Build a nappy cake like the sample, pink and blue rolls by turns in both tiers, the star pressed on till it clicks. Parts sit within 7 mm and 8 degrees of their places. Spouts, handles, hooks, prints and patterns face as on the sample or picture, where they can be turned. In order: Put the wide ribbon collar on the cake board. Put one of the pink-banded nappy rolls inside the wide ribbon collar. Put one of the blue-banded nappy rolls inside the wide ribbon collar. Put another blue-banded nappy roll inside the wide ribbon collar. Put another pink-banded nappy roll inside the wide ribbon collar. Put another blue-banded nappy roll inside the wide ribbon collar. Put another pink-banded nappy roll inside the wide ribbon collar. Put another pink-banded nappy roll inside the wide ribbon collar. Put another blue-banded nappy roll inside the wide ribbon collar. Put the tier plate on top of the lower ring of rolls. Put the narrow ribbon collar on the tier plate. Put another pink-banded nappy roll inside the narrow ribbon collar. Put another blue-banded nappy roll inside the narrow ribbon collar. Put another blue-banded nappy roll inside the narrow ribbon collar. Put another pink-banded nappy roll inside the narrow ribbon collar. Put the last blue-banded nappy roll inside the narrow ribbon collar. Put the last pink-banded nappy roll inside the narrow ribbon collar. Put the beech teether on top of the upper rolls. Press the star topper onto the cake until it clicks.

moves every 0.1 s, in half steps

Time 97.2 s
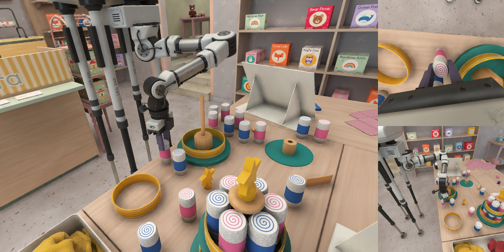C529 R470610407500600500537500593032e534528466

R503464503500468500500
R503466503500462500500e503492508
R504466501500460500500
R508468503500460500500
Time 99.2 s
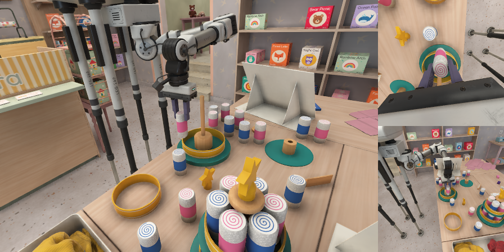C529 R489582410500600500415500553033e538513485

R531488500500460500500
R533488499500460500500
R533490499500460500500
R533492499500462500500
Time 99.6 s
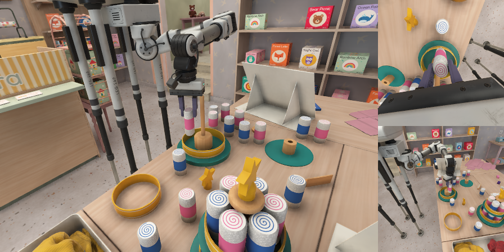C529 R496580410500600501403500523033e538511489

R533494499500462500500
R534496500500460500500
R534498503499460499500
R534502506499460499500
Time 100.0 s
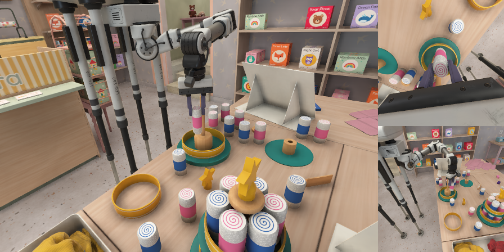C529 R503579410500600500400500494033e538509492

R533504507500462500500
R533508507500462500500
R531510509500460500500
R530512510500460500500
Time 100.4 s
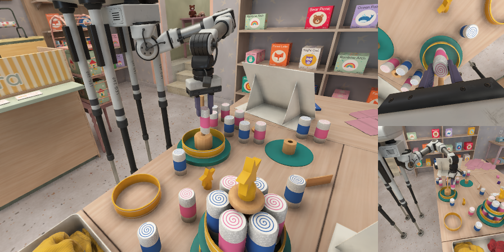C529 R509580412500600500405500470033e538509496

R528512511500460500500
R528516511500462500500
R527518513500462500500
R524518513500460500500
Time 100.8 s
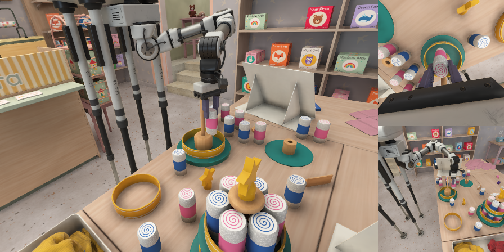C529 R516583415500600501419500441033e538509500

R523520511500460500500
R521520510500464500500
R516520510500468500500
R510516507500476500500
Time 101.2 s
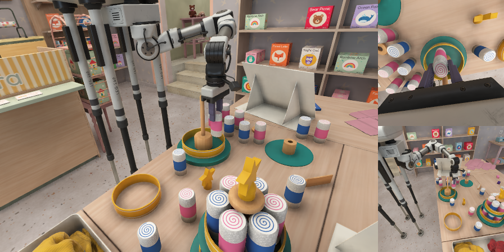C529 R520588417499600501438500422033e538510502

R506512503500484500500
hold
hold
hold
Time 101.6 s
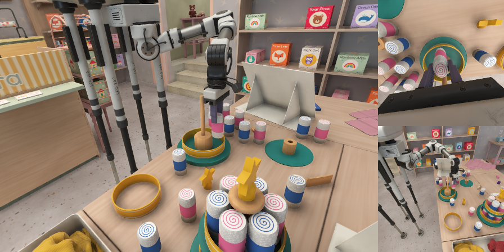C529 R521589417499600501444500417033e538510503

R496516504500500500500
R490536507
R491552506
R499558501
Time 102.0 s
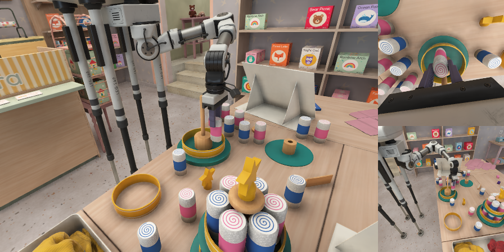C529 R519596418499600501444500417033e539513502

R501556499
R501546499
R500532500
R500522500499498499527
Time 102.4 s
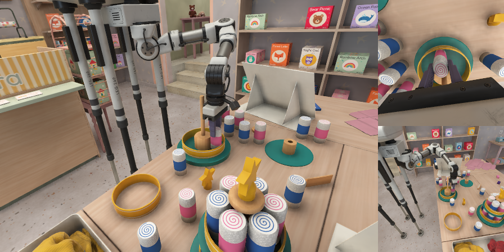C529 R520605418499600501444500417033e540518501

R500512500
R500504500500500500500
hold
hold
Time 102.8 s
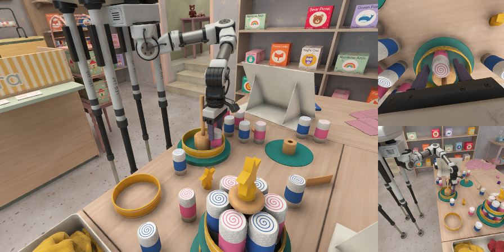C529 R520607418500600500444500417060e540519500

hold
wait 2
R500478500
R500458500
R504452496
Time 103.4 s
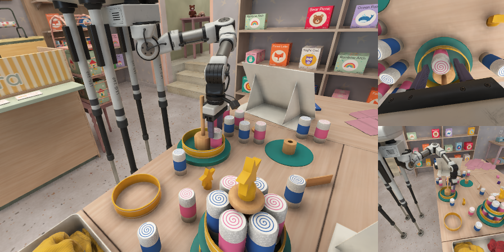C529 R520603418500600500444500417060e539517501

R511460486
R528470463497502497500
R547478439496506493500
R561480422490508487500
